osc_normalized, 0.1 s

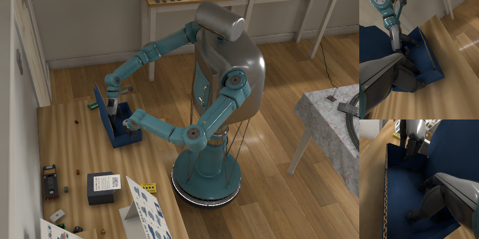R 567 -33 16, -18 12 -98, 54 84 0, 47, tips 17 4 124, 16 87 125, 6 43 73. L 521 112 50, -3 9 -100, -38 92 10, 2, tips 15 -36 123, 15 -63 125, 7 -44 68. Base. Camera 744 1349 1453, -25 -66 -71, -96 29 7

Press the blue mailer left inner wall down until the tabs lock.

[0.000, 0.000, 0.000, 0.000, 0.000, 0.000, 0.08, 0.000, 0.000, 0.000, 0.000, 0.000, 0.000, 0.000, 0.000, 0.000, 0.000, 0.000, 0.000, 0.000, 0.000, 0.000, 1.00, 0.000, 0.000, 0.000, 0.000, 0.000, 0.000, 0.000, 0.000, 0.000, 0.000, 0.000, 0.000]
